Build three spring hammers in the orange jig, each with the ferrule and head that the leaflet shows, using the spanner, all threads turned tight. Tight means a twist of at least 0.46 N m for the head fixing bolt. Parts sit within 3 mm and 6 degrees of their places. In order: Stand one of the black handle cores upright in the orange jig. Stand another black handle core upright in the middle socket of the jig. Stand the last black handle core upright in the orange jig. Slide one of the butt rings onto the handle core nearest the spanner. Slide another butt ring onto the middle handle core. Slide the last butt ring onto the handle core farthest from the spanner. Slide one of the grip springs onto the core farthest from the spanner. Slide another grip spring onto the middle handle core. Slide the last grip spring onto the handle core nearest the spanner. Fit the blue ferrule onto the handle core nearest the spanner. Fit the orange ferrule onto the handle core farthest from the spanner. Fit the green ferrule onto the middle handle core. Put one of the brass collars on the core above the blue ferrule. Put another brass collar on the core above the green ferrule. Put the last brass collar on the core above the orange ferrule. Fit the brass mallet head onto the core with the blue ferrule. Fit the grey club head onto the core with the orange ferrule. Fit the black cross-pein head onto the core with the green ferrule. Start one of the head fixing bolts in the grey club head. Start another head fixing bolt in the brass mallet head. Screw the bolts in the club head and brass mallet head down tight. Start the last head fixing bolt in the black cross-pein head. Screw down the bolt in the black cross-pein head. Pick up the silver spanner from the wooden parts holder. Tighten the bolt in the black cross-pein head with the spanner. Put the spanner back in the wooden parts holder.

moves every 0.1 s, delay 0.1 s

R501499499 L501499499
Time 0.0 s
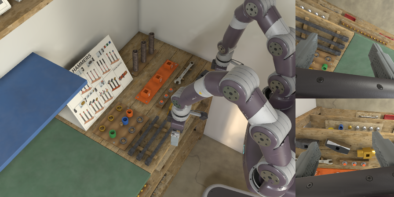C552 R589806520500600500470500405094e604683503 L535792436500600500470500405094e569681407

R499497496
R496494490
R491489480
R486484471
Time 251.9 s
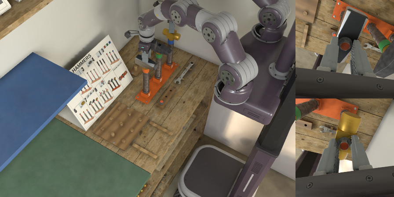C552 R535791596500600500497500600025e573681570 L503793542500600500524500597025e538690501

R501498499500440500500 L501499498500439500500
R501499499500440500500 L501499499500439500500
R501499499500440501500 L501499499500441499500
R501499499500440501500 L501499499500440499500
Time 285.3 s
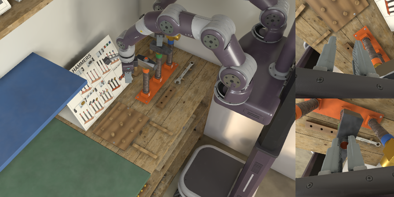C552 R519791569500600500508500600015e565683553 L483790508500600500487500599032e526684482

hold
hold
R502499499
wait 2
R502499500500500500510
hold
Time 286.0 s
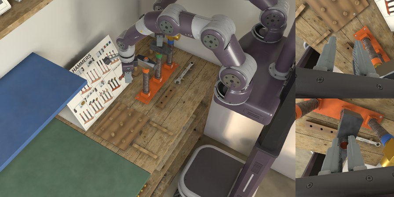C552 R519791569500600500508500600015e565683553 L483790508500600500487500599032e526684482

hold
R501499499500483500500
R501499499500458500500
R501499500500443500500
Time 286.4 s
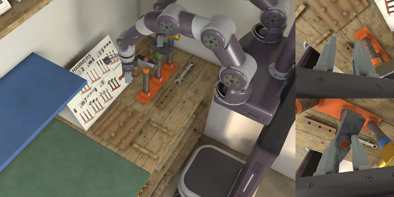C552 R519790569500600500490500600025e565683553 L483790508500600500487500599032e526684482

R501499500500440500500
R501499500499440500500
R501499500499441500500
R501499500500440500500
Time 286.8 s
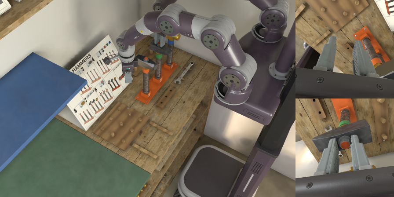C552 R519790569500600500417500556025e565683553 L483790508500600500487500599032e526684482

R501499499500440500500
R501499499499441500500
R501499500499440500500
R501499500500439501500
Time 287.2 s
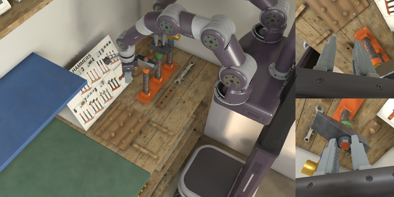C552 R519790569500600500404500471025e565683553 L483790508500600500487500599032e526684482

R502499500500441501500
R502499500500440500500
R502499500500441499500
R501499499500439500500
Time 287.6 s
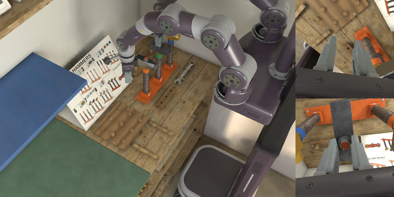C552 R519790569500600500462500408025e565683553 L483790508500600500487500599032e526684482

R501499499499440500500
R501499500500440500500
R501499500500440500500
R501499500500440500500
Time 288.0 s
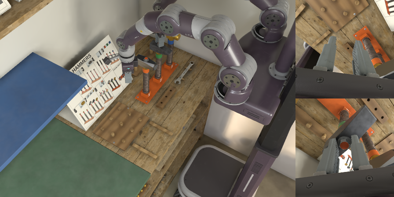C552 R519790569500600500548500412025e565683553 L483790508500600500487500599032e526684482

R501499500500441500500
R501499499499440500500
R501499499499440500500
R502500500500440501500
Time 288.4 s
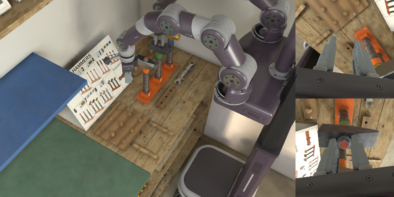C552 R519790569500600500598500481025e565683553 L483790508500600500487500599032e526684482

R502499500500440501500
R501499500500441500500
R501499500500440500496
R501499500499458500500
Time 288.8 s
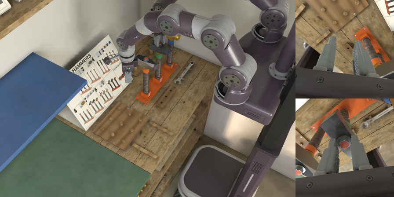C552 R519790569500600500577500564025e565683553 L483790508500600500487500599032e526684482

R501499500499482500496
hold
R502499499500500501496
hold
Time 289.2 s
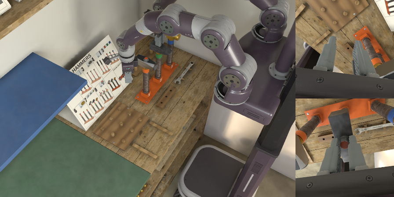C552 R519790569500600500557500582018e565683553 L483790508500600500487500599032e526684482

R501499500500501500496
R501499500500518500500
R501499500501541500500
R501499500501556500500
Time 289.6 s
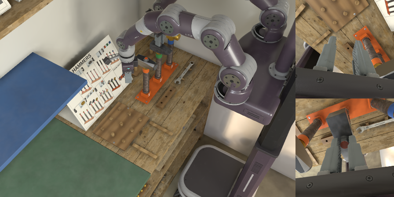C552 R519790569500600500571500570017e565683553 L483790508500600500487500599032e526684482

R501499500500559500500
R502499500500561500500
R502499499500560500500
R502499499500560499500
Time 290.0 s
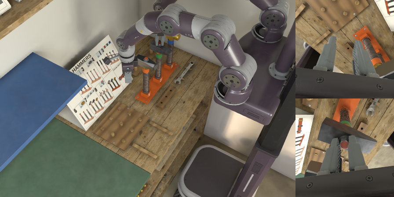C552 R519790569499600500600501491017e565683553 L483790508500600500487500599032e526684482

R501499500500560499500
R501499500500559499500
R502499500500560500500
R502499499501560500500
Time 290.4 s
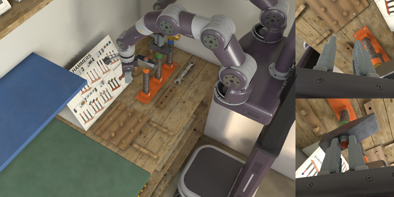C552 R519790569500600500556500417017e565683553 L483790508500600500487500599032e526684482

R502499499501560500500
R501499500500560500500
R501499500500560500500
R501499500500560500500
